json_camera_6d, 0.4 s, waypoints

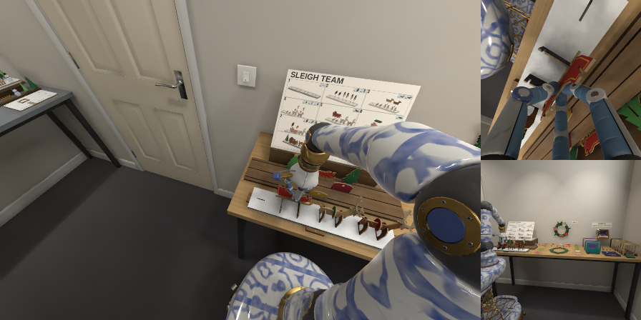R 190 121 614, -5 71 71, 31 -66 68, 1, tips 0 -10 146, 6 4 146, -6 4 146. Base. Head 16 48. Camera 605, 0 -67 -74
{"arm": {"position": [0.190, 0.121, 0.614], "rotation": [-0.950, -0.251, 0.186, 0.309, -0.662, 0.683], "gripper": 0.001, "thumb": [0.000, -0.010, 0.146], "index": [0.006, 0.004, 0.146], "middle": [-0.006, 0.004, 0.146]}, "base": [0.000, 0.000, 0.000], "head": [0.288, 0.832]}

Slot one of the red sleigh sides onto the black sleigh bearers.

{"arm": {"position": [0.190, 0.129, 0.624], "rotation": [-0.950, -0.252, 0.186, 0.309, -0.662, 0.683], "gripper": 0.000, "thumb": [0.000, -0.002, 0.142], "index": [-0.002, -0.001, 0.140], "middle": [0.003, -0.002, 0.140]}, "base": [0.000, 0.000, 0.000], "head": [0.288, 0.832]}
